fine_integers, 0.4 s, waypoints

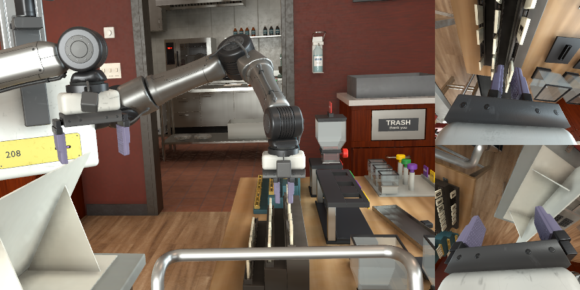R 552 45 358, 0 0 -100, 0 -100 0, 94. L 515 473 185, 0 0 -100, 57 82 0, 18. Base. Camera 1329 -110 508, -87 45 -19, 46 89 -5
55219,4527,35754,31407,-1,3,9400,51547,47272,18478,-9338,-29964,39,1791,0,0,0

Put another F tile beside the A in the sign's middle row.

55198,4542,35748,31417,1,-2,9400,54669,46767,17278,-9376,-30057,-4,1791,-5,2,2
